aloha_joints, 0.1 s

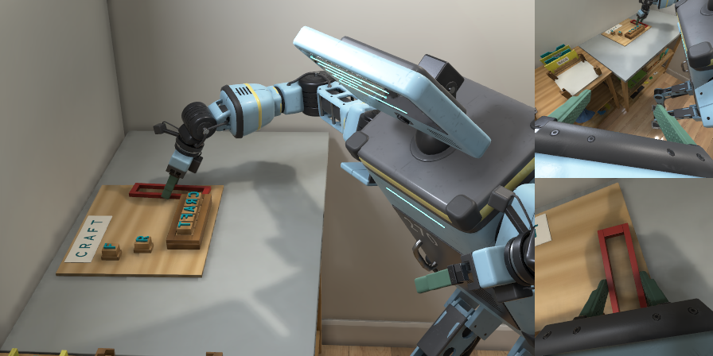R joints 137 105 -108 100 -109 66 37, 398 -690 26, 34 -26 -90, -62 -79 0, 55. L joints 45 89 29 118 -37 84 -50, 352 310 331, 18 -76 -62, -97 -3 -24, 110. Torso joints 324. Base. Camera 1004 1005 993, -41 -78 -47, -88 48 -4
[0.793, 1.549, 0.499, 2.066, -0.648, 1.466, -0.880, 1.00, 2.393, 1.833, -1.885, 1.741, -1.909, 1.145, 0.649, 0.50, 0.324, 0.000, 0.000, 0.000]

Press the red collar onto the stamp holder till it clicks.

[0.793, 1.547, 0.500, 2.066, -0.649, 1.468, -0.879, 1.00, 2.397, 1.836, -1.848, 1.746, -1.899, 1.184, 0.638, 0.36, 0.324, 0.000, 0.000, 0.000]
